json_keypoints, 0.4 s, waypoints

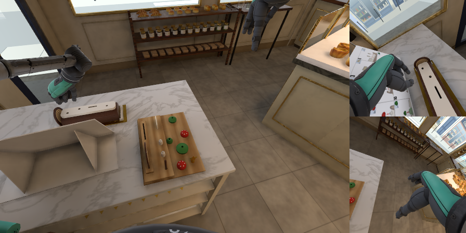R 589 -153 440, 0 0 -100, 100 0 0, 96, tips 15 -12 123, 21 106 124, 4 106 125, -13 107 122, -28 104 102. L 524 506 187, 14 13 -98, 43 -90 -6, 7, tips 15 -31 125, 16 -63 125, 7 -43 74, -10 -40 66, -22 -40 60. Base. Camera 81 10 626, 67 8 -74, 12 -99 0
{"right": {"points": [588.4, -153.5, 560.2, 530.6, -153.5, 440.1, 646.6, -153.4, 440.3], "thumb": [14.9, -12.0, 123.1], "index": [21.1, 105.6, 124.2], "middle": [4.0, 106.3, 125.3], "ring": [-12.5, 106.7, 121.6], "little": [-28.1, 104.4, 102.2]}, "left": {"points": [507.2, 489.8, 304.6, 530.1, 493.5, 186.0, 518.3, 517.8, 187.6], "thumb": [14.9, -31.1, 124.5], "index": [15.6, -62.8, 125.5], "middle": [6.5, -43.5, 74.4], "ring": [-10.1, -39.9, 66.1], "little": [-21.8, -39.6, 59.5]}, "base": [0.0, 0.0, 0.000]}

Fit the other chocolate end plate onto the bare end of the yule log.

{"right": {"points": [588.2, -153.6, 560.5, 530.5, -153.6, 440.4, 646.5, -153.5, 440.6]}, "left": {"points": [499.8, 340.9, 311.7, 489.7, 331.9, 191.7, 478.9, 356.3, 193.8], "thumb": [15.0, -30.9, 124.6], "index": [15.8, -62.1, 125.1], "middle": [6.5, -43.1, 74.0], "ring": [-10.1, -39.8, 66.1], "little": [-21.6, -39.6, 59.6]}, "base": [0.1, -0.1, 0.000]}
